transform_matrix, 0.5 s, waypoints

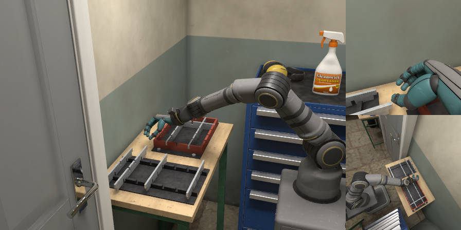R 659 -27 79, 48 51 -71, 76 -65 5, 16, tips 13 25 104, 20 54 105, 5 54 105. Base. Camera 173 1078 731, 30 -85 -43, -95 -32 -2
matrix: 0.435 0.761 0.482 0.659 0.565 -0.647 0.512 -0.027 0.701 0.050 -0.711 0.079; gripper: 0.016; thumb: 0.013 0.025 0.104; index: 0.020 0.054 0.105; middle: 0.005 0.054 0.105
base: 0.000 0.000 0.000

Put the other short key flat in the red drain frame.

matrix: 0.012 0.994 0.110 0.715 0.694 -0.088 0.715 0.124 0.720 0.068 -0.690 0.065; index: 0.019 0.054 0.105
